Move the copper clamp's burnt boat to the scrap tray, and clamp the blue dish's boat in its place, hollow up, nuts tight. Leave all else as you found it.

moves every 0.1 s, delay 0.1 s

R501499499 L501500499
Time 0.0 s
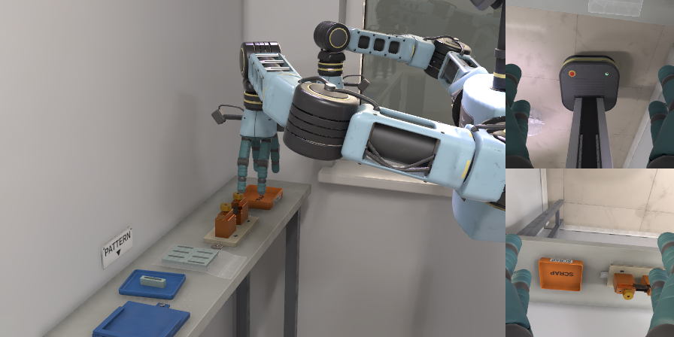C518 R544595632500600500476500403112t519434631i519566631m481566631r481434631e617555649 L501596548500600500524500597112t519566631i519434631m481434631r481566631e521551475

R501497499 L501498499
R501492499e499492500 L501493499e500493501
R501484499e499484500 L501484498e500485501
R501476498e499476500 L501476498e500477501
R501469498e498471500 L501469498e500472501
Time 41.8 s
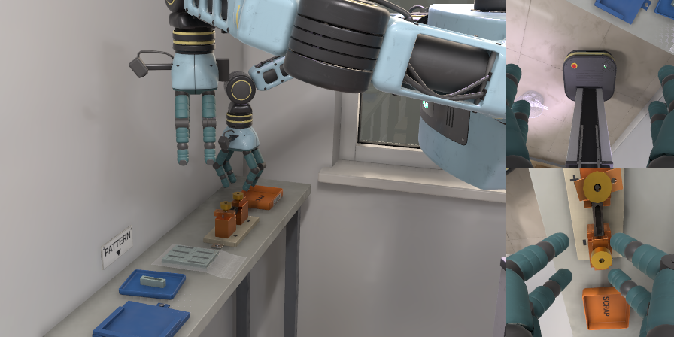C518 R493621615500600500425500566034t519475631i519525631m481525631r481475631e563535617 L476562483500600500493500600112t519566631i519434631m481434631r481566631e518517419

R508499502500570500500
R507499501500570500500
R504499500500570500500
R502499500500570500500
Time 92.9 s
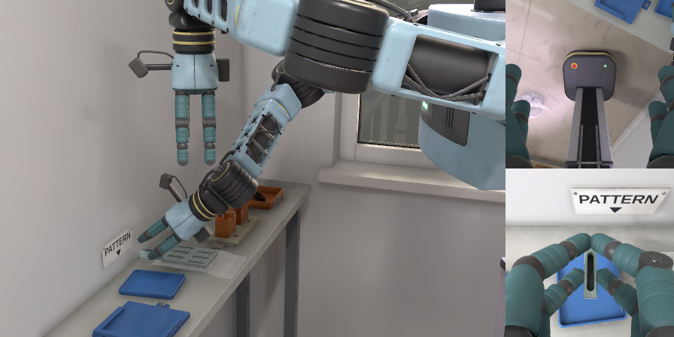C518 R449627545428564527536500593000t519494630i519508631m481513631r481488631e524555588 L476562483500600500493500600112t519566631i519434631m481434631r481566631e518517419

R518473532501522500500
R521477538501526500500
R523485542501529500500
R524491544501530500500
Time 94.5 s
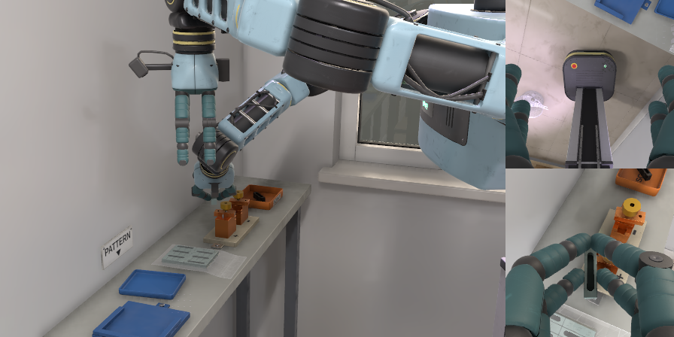C518 R479618598500563578600500500000t519494630i519508631m481513631r481488631e533553600 L476562483500600500493500600112t519566631i519434631m481434631r481566631e518517419

R519500535501524500500
R516502530501521500500
R513506522501516500500
R510509516501511500500
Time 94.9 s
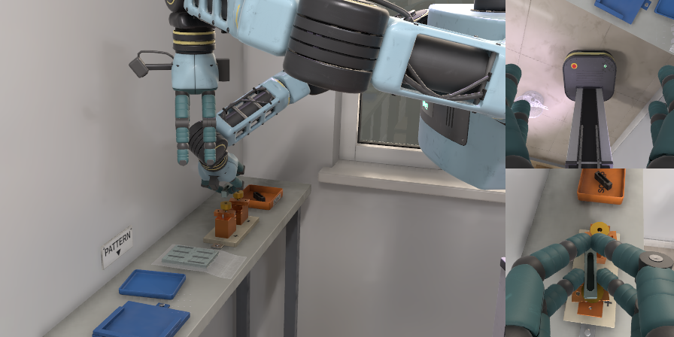C518 R485619610522563575596500472000t519494630i519508631m481513631r481488631e535553601 L476562483500600500493500600112t519566631i519434631m481434631r481566631e518517419

R506508509
R503504504500503500500
hold
hold
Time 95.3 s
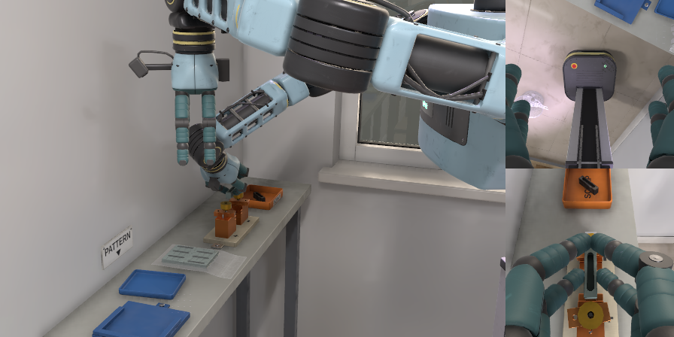C518 R487621612526562574594500467000t519494630i519508631m481513631r481488631e535554601 L476562483500600500493500600112t519566631i519434631m481434631r481566631e518517419

hold
R501505499498500501500
R502511499495500502500
R502517500
R502518500
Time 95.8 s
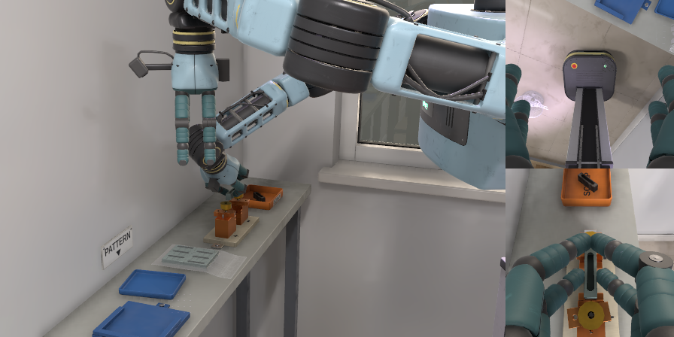C518 R487624612526565571594500466000t519494630i519508631m481513631r481488631e536554601 L476562483500600500493500600112t519566631i519434631m481434631r481566631e518517419

R501516499
R501512499
R501507499
hold
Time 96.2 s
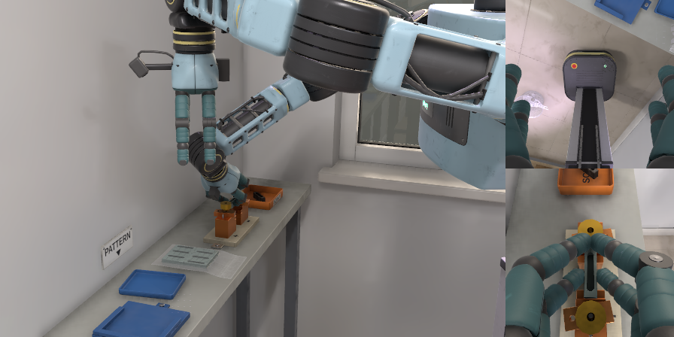C518 R487629612526566571594500466000t519494630i519508631m481513631r481488631e535556600 L476562483500600500493500600112t519566631i519434631m481434631r481566631e518517419

hold
hold
R501500499
R501501499
hold
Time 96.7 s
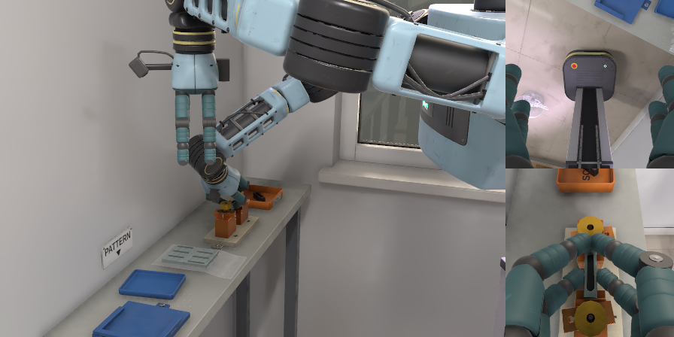C518 R487630612525566571594500466000t519494630i519508631m481513631r481488631e535556599 L476562483500600500493500600112t519566631i519434631m481434631r481566631e518517419

R501501499
hold
R502500500
R502500500
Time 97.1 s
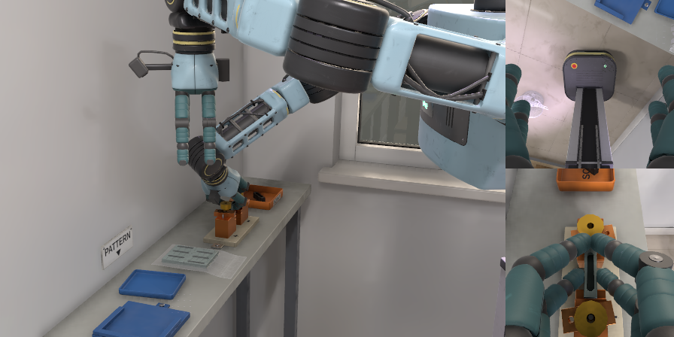C518 R487630612525566571594500466000t519494630i519508631m481513631r481488631e535557599 L476562483500600500493500600112t519566631i519434631m481434631r481566631e518517419

hold
R501501499501500500500
R501502498502500500500
R500503498503500499500
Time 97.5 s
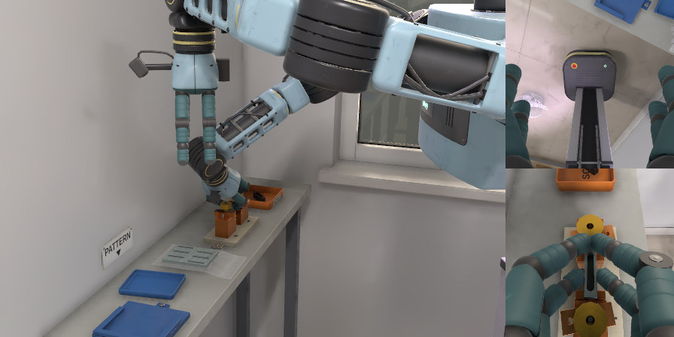C518 R487631612525565571594500466000t519494630i519508631m481513631r481488631e535557599 L476562483500600500493500600112t519566631i519434631m481434631r481566631e518517419

R501503497504500499500
R501503498504500499500
hold
R502501499
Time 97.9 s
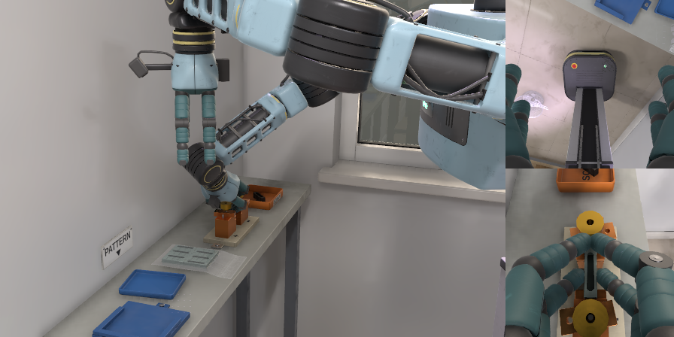C518 R487632612526562574594500466000t519494630i519508631m481513631r481488631e533558597 L476562483500600500493500600112t519566631i519434631m481434631r481566631e518517419

R502500499
R501500499
hold
hold
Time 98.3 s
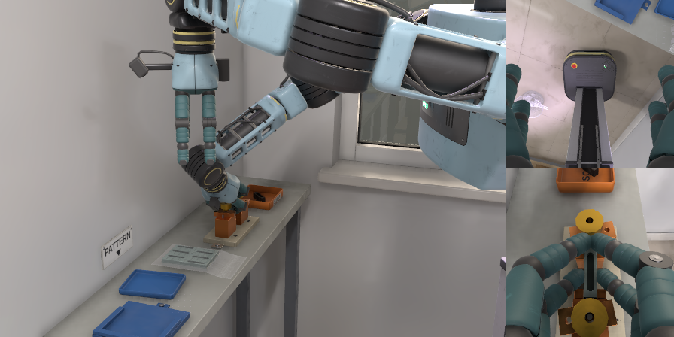C518 R487633612526562574594500466000t519494630i519508631m481513631r481488631e533559597 L476562483500600500493500600112t519566631i519434631m481434631r481566631e518517419

R501500500
R501501500
R501502499
R501502499
R501503499
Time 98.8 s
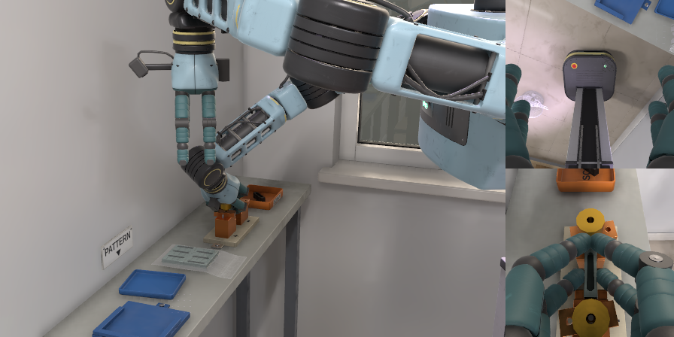C518 R487633612526562574594500466000t519494630i519508631m481513631r481488631e533559596 L476562483500600500493500600112t519566631i519434631m481434631r481566631e518517419

hold
hold
hold
Rt500501499
Rt500497500i500501500m500497499r500502499
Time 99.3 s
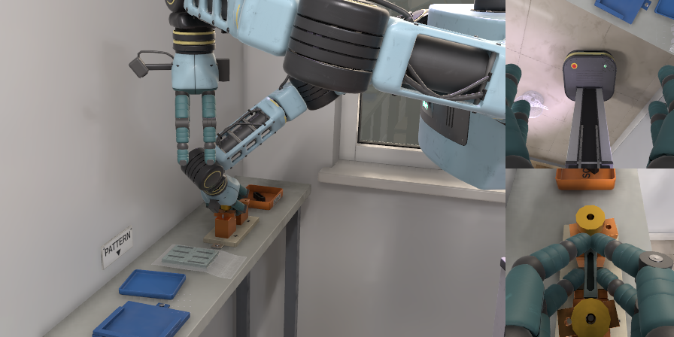C518 R487634612526562574594500466000t519494630i519508631m481513631r481488631e533559596 L476562483500600500493500600112t519566631i519434631m481434631r481566631e518517419

Rt500490500i500508500m500503499r500496499
Rt500487501i500512501m500507500r500492500
Rm500507500r500492500
Ri500507500r500495500
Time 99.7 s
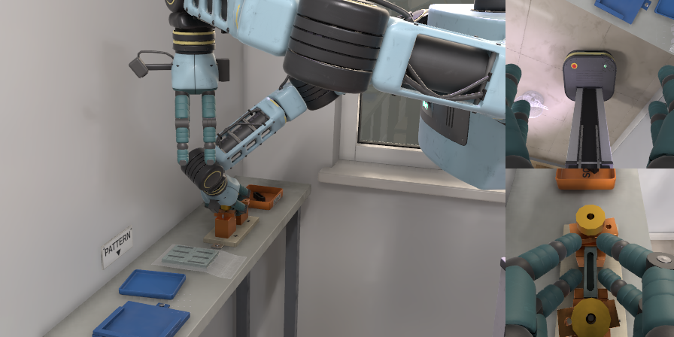C518 R487634612526562574594500466020t519481631i519518631m481519631r481481631e533559596 L476562483500600500493500600112t519566631i519434631m481434631r481566631e518517419

Rt500498500m500502500
hold
R502498499
R502493499
R501486499
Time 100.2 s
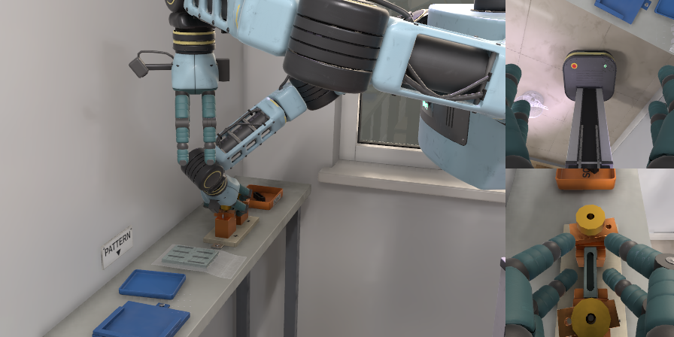C518 R487634612526562574594500466024t519480631i519520631m481520631r481480631e533559596 L476562483500600500493500600112t519566631i519434631m481434631r481566631e518517419

R501476499
R501468500499500500500
R502462502493504502500
R503462505485509506500t500495500i500505500m500505500r500495500
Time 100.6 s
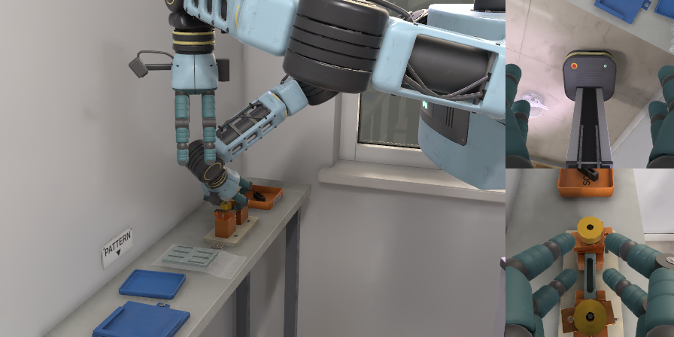C518 R487625612526564573594500466024t519480631i519520631m481520631r481480631e535555600 L476562483500600500493500600112t519566631i519434631m481434631r481566631e518517419

R505473510473517512500
R506485513465524518500
R507496514462530523500
R507502514464536526500
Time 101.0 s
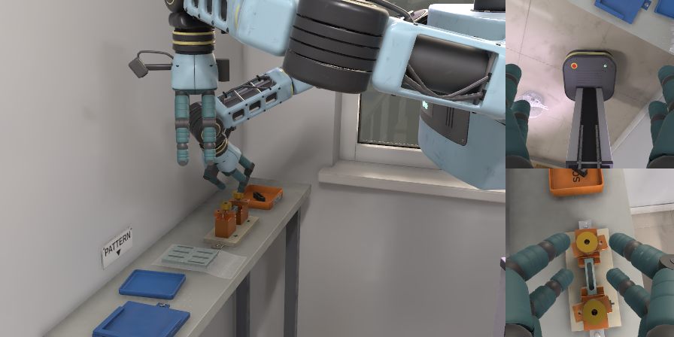C518 R488620615527583548587501450033t519476631i519525631m481525631r481476631e545548609 L476562483500600500493500600112t519566631i519434631m481434631r481566631e518517419

R507505513470542527500
R507505512478549525500
R506505510486554521500
R505505509492557516500
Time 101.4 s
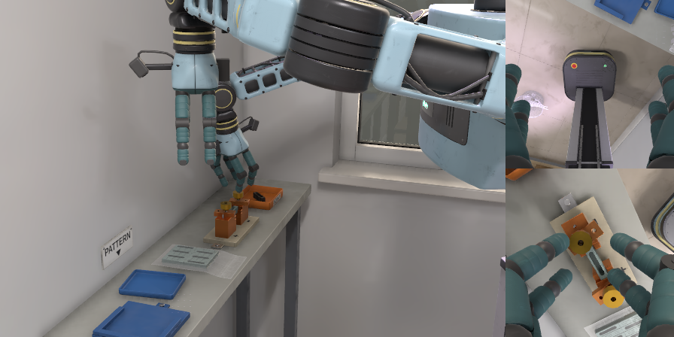C518 R490622618511599507548501412034t519475631i519525631m481525631r481475631e557542615 L476562483500600500493500600112t519566631i519434631m481434631r481566631e518517419

R504505508496558512500
R503505507498556510500
R502504504499541506500
R502502502
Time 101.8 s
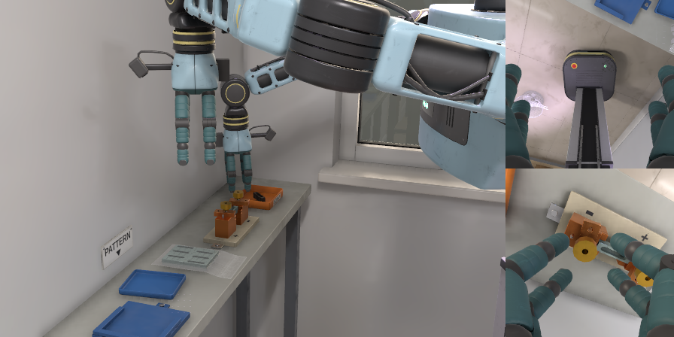C518 R491624620501600500490500400034t519475631i519525631m481525631r481475631e561539616 L476562483500600500493500600112t519566631i519434631m481434631r481566631e518517419

R501500500500510501500
R501499500500503501500
R501499499
hold
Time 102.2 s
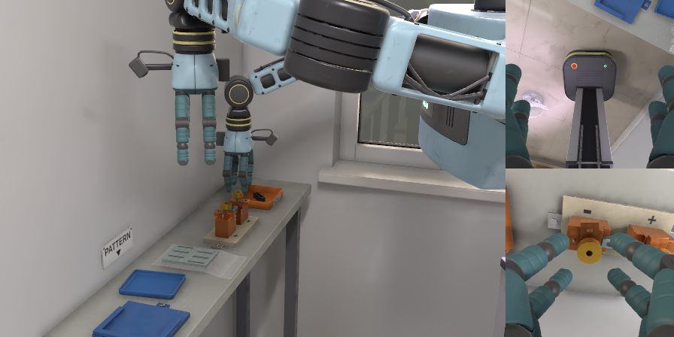C518 R491624621500600500482500402034t519475631i519525631m481525631r481475631e561539616 L476562483500600500493500600112t519566631i519434631m481434631r481566631e518517419

hold
R501508499500501500500t500503499i500496499m500496499r500504499
R501516500500503500500t500508498i500488497m500488497r500512497
R501522500t500504499i500495499m500495499r500505499
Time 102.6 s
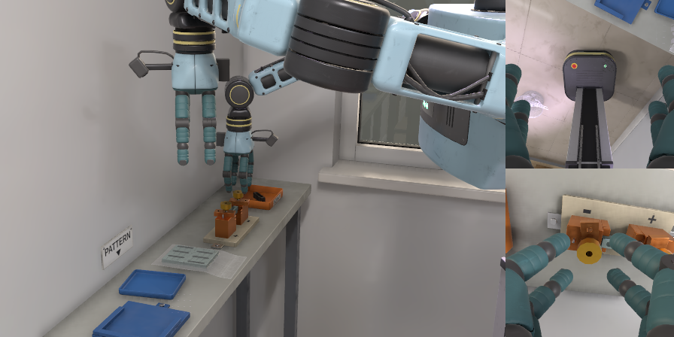C518 R491627621500600500480500402023t519480630i519519630m481519630r481481630e561539616 L476562483500600500493500600112t519566631i519434631m481434631r481566631e518517419

R501522500t500498501i500502501m500502501r500498501
R501519499
R502514499t500503501i500498501m500497501r500502501
R502510499m500496500
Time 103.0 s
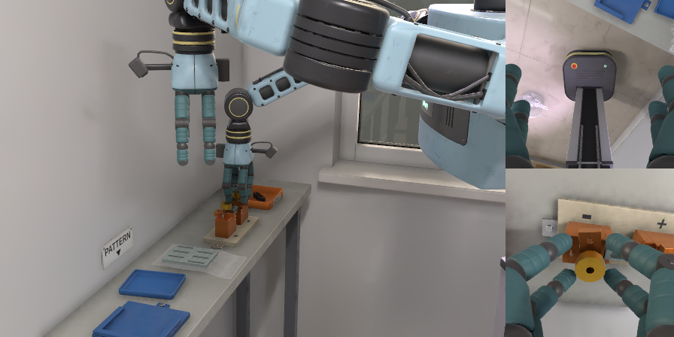C518 R491633621500600500479500402024t519480631i519520631m481520631r481480631e559542615 L476562483500600500493500600112t519566631i519434631m481434631r481566631e518517419

Rt500505500m500495500
Rt500505500i500496500m500496500r500505500
Rt500503499i500496499m500496499r500504499
Rt500509497i500487495m500486495r500513495
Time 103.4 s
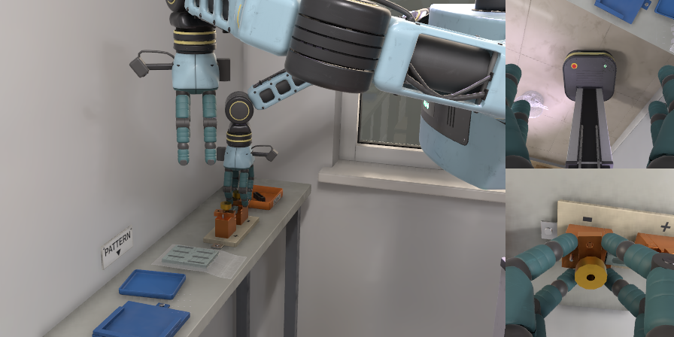C518 R491634621500600500479500402017t519483631i519517631m481517631r481484631e558543615 L476562483500600500493500600112t519566631i519434631m481434631r481566631e518517419

Rt500516493i500476489m500476488r500524488
R501502498t500519491i500471484m500470483r500529484
Ri500472485m500471484
R501500499
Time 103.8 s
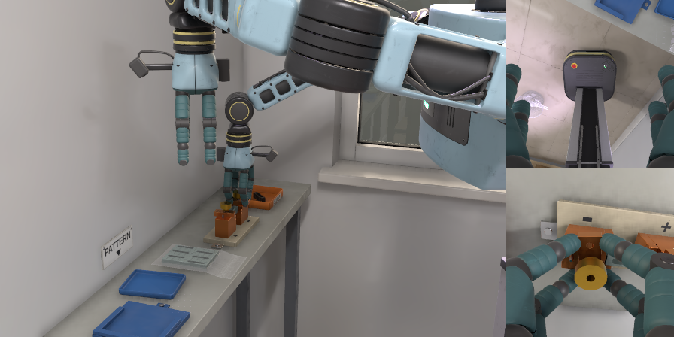C518 R491634621500600500479500402014t519485630i519515630m481515630r481485630e559543615 L476562483500600500493500600112t519566631i519434631m481434631r481566631e518517419

R501496499500499500500
R501494499500491500500
R501493499500479500500
R502493500500467500500
R502494500500460500500
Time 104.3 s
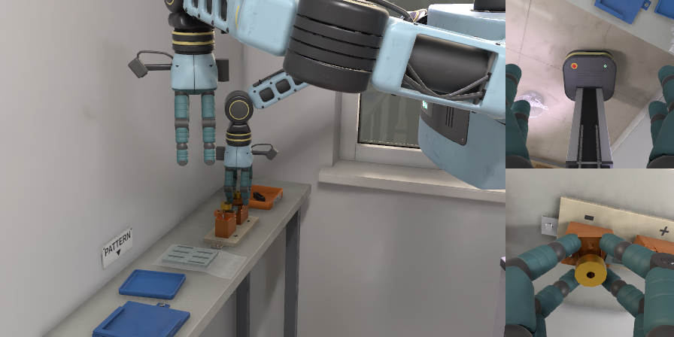C518 R491633621500600500502500400014t519485630i519515630m481515630r481485630e559542615 L476562483500600500493500600112t519566631i519434631m481434631r481566631e518517419

R501494500500459500500
R501493499500462500500
R501493499500460500500
R501496500500453500500e497497500
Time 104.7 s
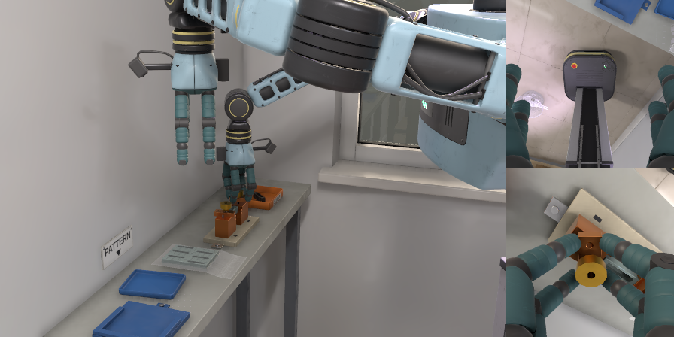C518 R491631621500600500545500410014t519485630i519515630m481515630r481485630e559542616 L476562483500600500493500600112t519566631i519434631m481434631r481566631e518517419

R500499500500444500500
R499499501500438500500
R500499500500445500500
R501499499500460500500
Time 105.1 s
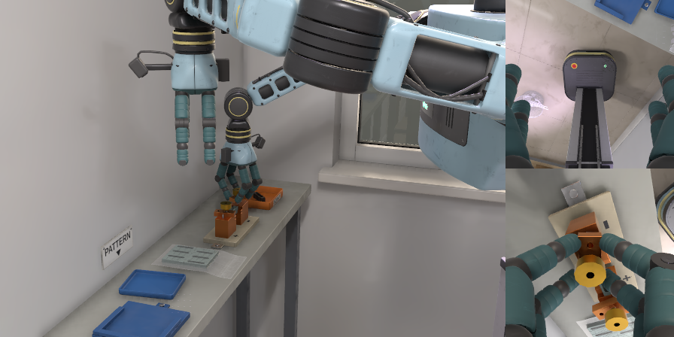C518 R490632622500600500588500453014t519485630i519515630m481515630r481485630e559541615 L476562483500600500493500600112t519566631i519434631m481434631r481566631e518517419

R501500499500477501500
R501502499
R501504499
R501505499
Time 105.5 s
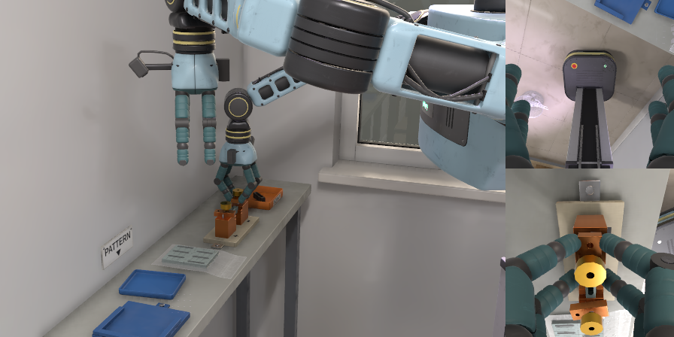C518 R490632622500600500594500466014t519485630i519515630m481515630r481485630e558541615 L476562483500600500493500600112t519566631i519434631m481434631r481566631e518517419

R501505499t500509497i500485494m500485494r500515494
Rt500501500i500501500m500501500r500501500
R501502499t500498500i500502500m500502500r500498500
Rt500496500i500504500m500504500r500496500
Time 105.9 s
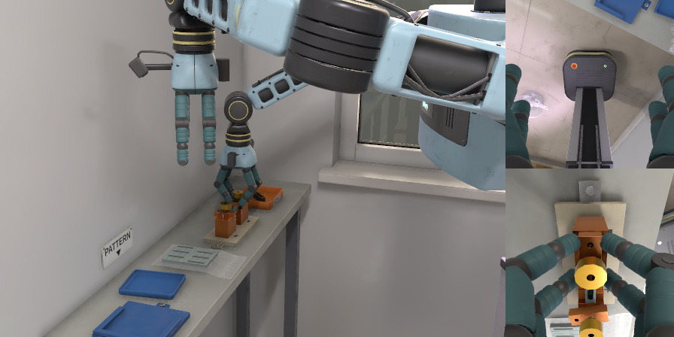C518 R490634622500600500594500466018t519483630i519518631m481518631r481483630e558542615 L476562483500600500493500600112t519566631i519434631m481434631r481566631e518517419

Rt500492500i500506500m500507500r500493500
Rt500492500i500507500m500507500r500492500
Rt500495500i500505500
Rt500498500
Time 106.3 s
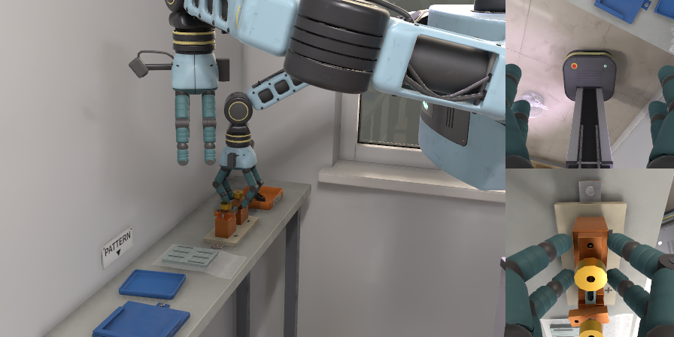C518 R490634622500600500594500466032t519476630i519524631m481524631r481476630e558542615 L476562483500600500493500600112t519566631i519434631m481434631r481566631e518517419

R501497499t500499501
R501493496500496500500r500500501
R500488493501492500500
R500487488501486500500
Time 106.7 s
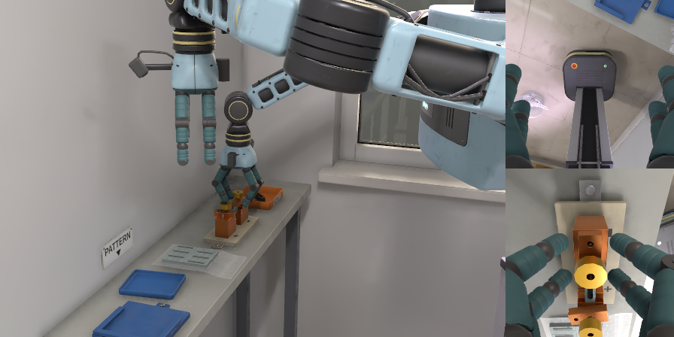C518 R490632620500600500596500470034t519475631i519525631m481525631r481475631e558542615 L476562483500600500493500600112t519566631i519434631m481434631r481566631e518517419

R500488485500483500500t500506500i500495500m500495500r500505500
R500492486500486500500t500503500i500498500m500498500r500503499
R500494489t500509498i500487497m500487497r500514496
Rt500505500i500496500m500496500r500505500
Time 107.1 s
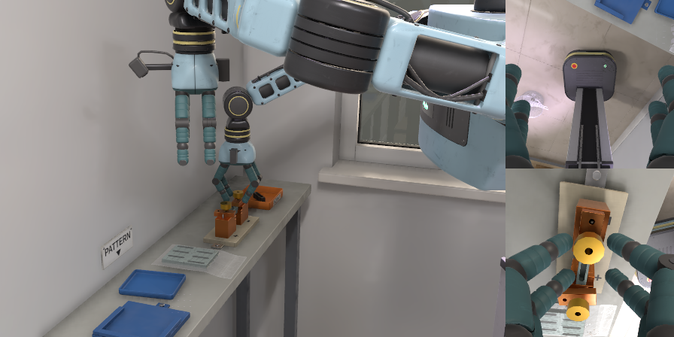C518 R490630617500600500599500484022t519480631i519519630m481518630r481483629e559541616 L476562483500600500493500600112t519566631i519434631m481434631r481566631e518517419

Rt500502501i500497501m500497501
Rt500498500i500503501m500498501r500501502
Rt500502499i500499500m500498500r500501500
Rt500511496i500487495m500488495r500512495
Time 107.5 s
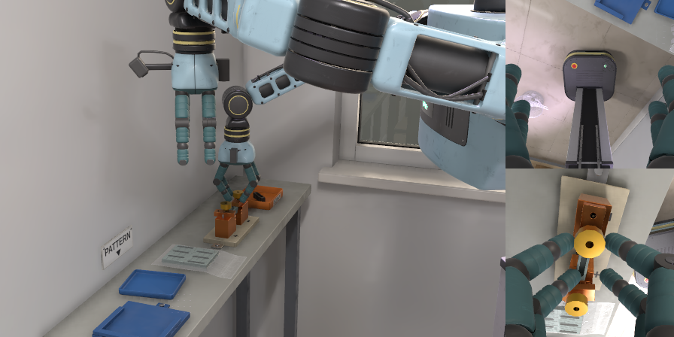C518 R489630616500600500599500484024t519480631i519520631m481516631r481484631e559541616 L476562483500600500493500600112t519566631i519434631m481434631r481566631e518517419

Rt500518493i500475489m500478489r500522489
R499500500500513500500t500513496i500481493m500486494r500515494
R496500501500537500500t500513495i500480492m500492496r500509496
R493500502500559500500t500509498i500486496m500499500r500502500
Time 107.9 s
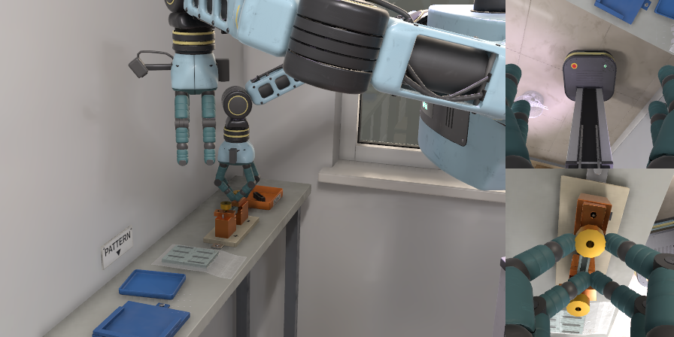C518 R489630616500600500596500473019t519483630i519518630m481506627r481494627e558541615 L476562483500600500493500600112t519566631i519434631m481434631r481566631e518517419

R492500505500573500500t500509497i500486495r500502499
R492501507500578500500t500511496i500483494m500495498r500505498
R494501509500580500500t500514495i500480492m500491496r500508496
R497500511500581500500t500516494i500477490m500489494r500511494
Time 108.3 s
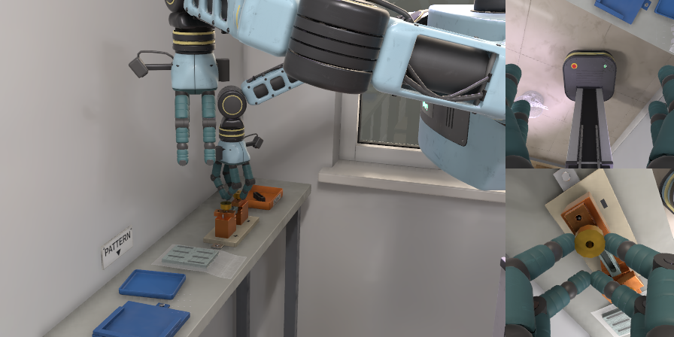C518 R486630619500600500546500411019t519483630i519518631m481506627r481494627e556543615 L476562483500600500493500600112t519566631i519434631m481434631r481566631e518517419

R500500511500581500500t500517493i500474488m500486493r500514492
R502500512500581500500t500519492i500472486m500484491r500516491
R505500511500580500500t500520491i500471485m500483490r500517490
R508500510500580500500
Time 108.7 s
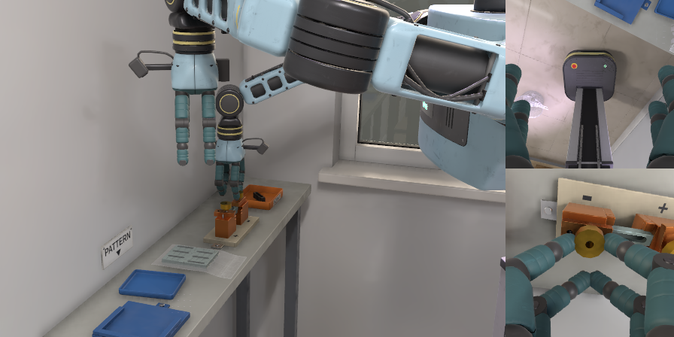C518 R486630623500600500461500408018t519483630i519518630m481506627r481495627e556544614 L476562483500600500493500600112t519566631i519434631m481434631r481566631e518517419

R510500508500580500500
R511499506500580500500
R513499503500580500500
R514499501500580500500
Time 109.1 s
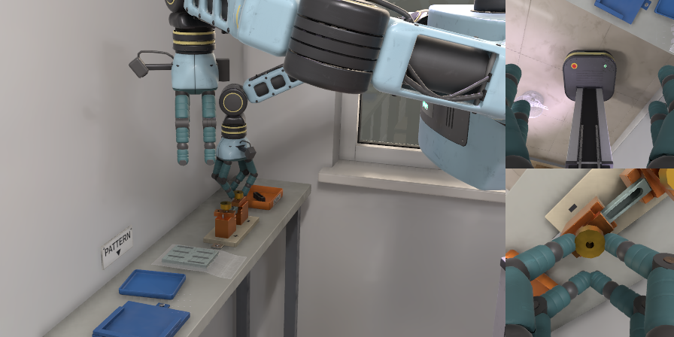C518 R489630625500600500404500470018t519483630i519518630m481506627r481495627e558542615 L476562483500600500493500600112t519566631i519434631m481434631r481566631e518517419

R514499498500581500500
R514499495500581500500
R512499493500581500500
R511499490500580500500
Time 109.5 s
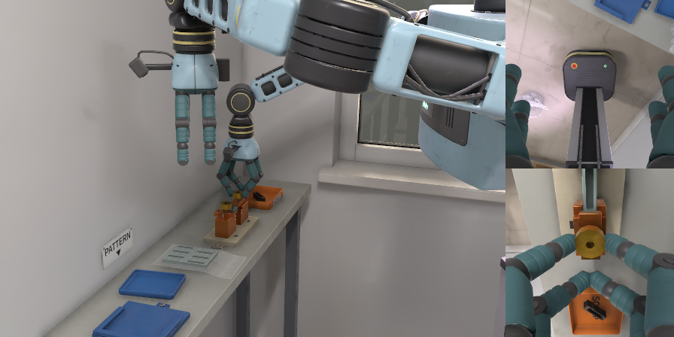C518 R493630625500600500417500555018t519483630i519518630m481506627r481495627e561540616 L476562483500600500493500600112t519566631i519434631m481434631r481566631e518517419

R509499489500580500500
R506499487500580500500
R504499486500580500500
R501499486500580500500
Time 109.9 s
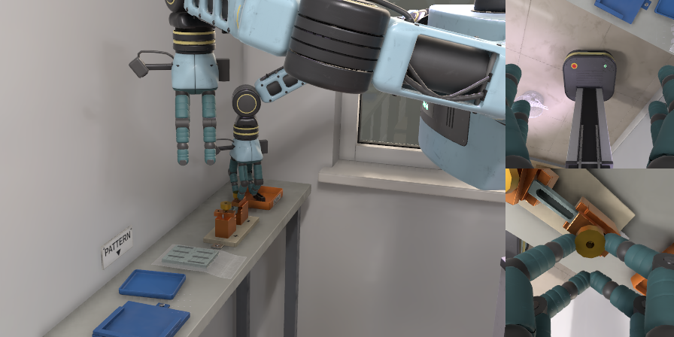C518 R495630621500600500488500599018t519483630i519518630m481506627r481495627e563539617 L476562483500600500493500600112t519566631i519434631m481434631r481566631e518517419

R498499486500580500500
R496499487500580500500
R493499489500580500500e492502499
R493499491500570500500t500510497i500484494m500491496r500509496
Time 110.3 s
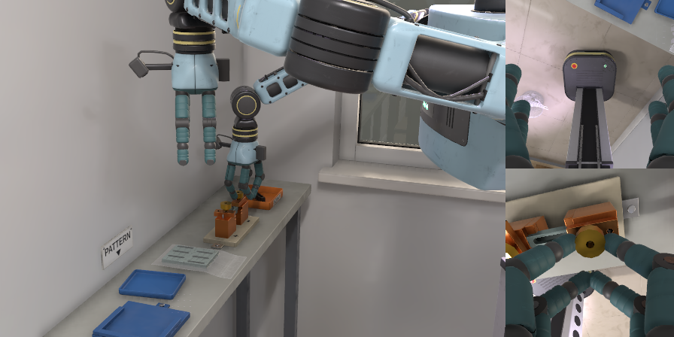C518 R494630618500600500569500573018t519483630i519518630m481506627r481495627e562539616 L476562483500600500493500600112t519566631i519434631m481434631r481566631e518517419

R494498494500551500500t499500500i500501500m500499500r500499500
R499498497500518500500t500498500i500502500m500502500r500498500
R505498501500478500500t500496500i500503500m500504500r500496500
R509499505500446500500t500494500i500504500m500510501r500490501
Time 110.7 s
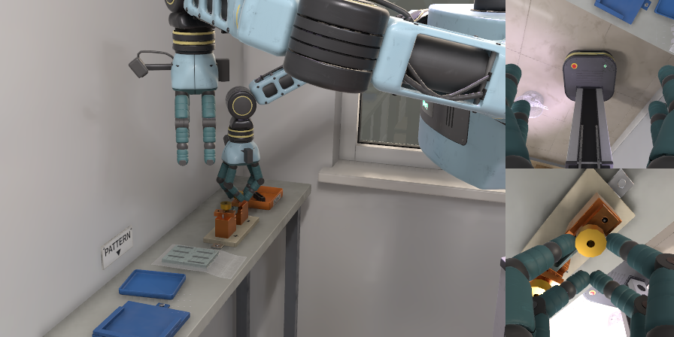C518 R492630616500600500589500546024t518481630i519521631m481508627r481492627e561539616 L476562483500600500493500600112t519566631i519434631m481434631r481566631e518517419

R510499508500428500500i500505500m500512503r500488503
R508499510500421500500t500498501i500502500m500512503r500488503
R505499511500419500500m500509502r500492502
R503499512500418500500r500495501
